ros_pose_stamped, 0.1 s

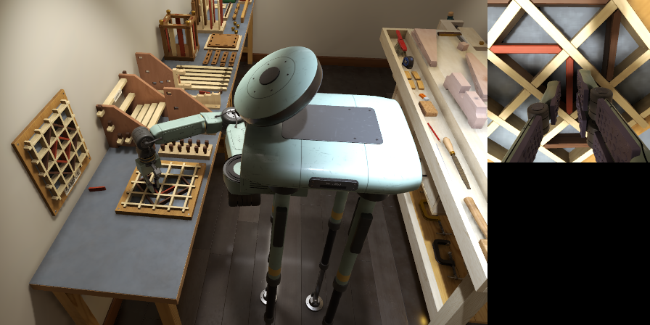R 622 -160 51, 2 2 -100, 71 70 2, 17. Base. Camera 129 834 1133, 9 -73 -68, -99 -11 -1
pose: {position: {x: 0.6221, y: -0.1597, z: 0.0510}, orientation: {x: 0.386, y: 0.922, z: 0.011, w: 0.004}}
gripper: {position: 0.0173}
base: {forward: 0.0000, left: 0.0000, turn_left: 0.000}

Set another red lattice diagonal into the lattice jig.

pose: {position: {x: 0.6150, y: -0.1594, z: 0.0860}, orientation: {x: 0.386, y: 0.922, z: 0.011, w: 0.004}}
gripper: {position: 0.0174}
base: {forward: 0.0001, left: 0.0000, turn_left: 0.000}
